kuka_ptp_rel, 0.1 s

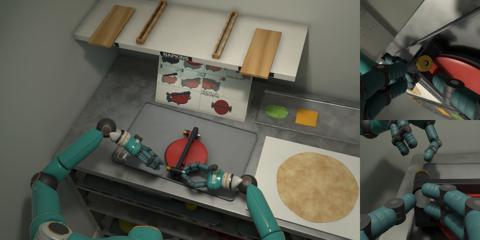R joints 49 40 -39 83 135 -55 7, 485 2 72, -4 99 -10, 100 5 0, 6, tips 0 -13 144, 12 10 146, -12 11 146. L joints 52 53 -25 98 105 -76 -95, 480 112 109, 1 -78 -63, 73 43 -52, 28, tips 0 23 146, 12 -22 147, -12 -22 147. Torso joints 474. Base. Camera -219 -333 1374, 56 27 -78, 34 -94 -7

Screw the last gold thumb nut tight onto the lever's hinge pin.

R: GRIP(0.0)
L: PTP_REL {A1 -0.05, A2 -0.08, A3 -0.28, A4 -0.91, A5 1.19, A6 0.10, A7 5.86}
L: GRIP(27.9)
